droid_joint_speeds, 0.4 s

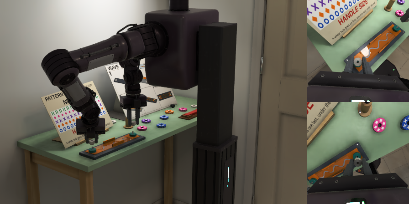R joints 84 34 -113 118 -68 -16 -156, 340 -112 79, 0 0 -100, -55 -84 0, 25. L joints 69 70 -118 124 -12 -21 -115, 372 141 66, 36 -46 -81, -79 -62 0, 25. Torso joints 801. Base. Camera -811 1548 732, 51 -82 -27, -85 -53 0

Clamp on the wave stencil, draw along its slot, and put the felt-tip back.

[-0.07, -0.08, -0.04, -0.13, 0.07, -0.03, -0.12, 0.83, -0.09, -0.08, -0.02, -0.12, 0.12, 0.02, -0.06, 0.83, 0.000, 0.000, 0.000, 0.000]
